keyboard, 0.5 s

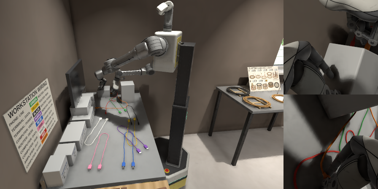R -314 742 1632, -53 81 25, 19 40 -89, 0, tips 17 40 134, 18 61 135, 7 49 68, -11 47 61. L -427 675 1619, -36 92 14, -37 0 -93, 15, tips 15 -28 135, 16 -72 136, 7 -47 80, -11 -43 71. Base. Camera 776, 1 42 91, 100 -1 0

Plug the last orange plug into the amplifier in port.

R> d2 w1 thumb 0 1 0 index 1 1 1 L> x5 thumb 1 -1 -1 index 0 1 -1 B 0 0 0.1
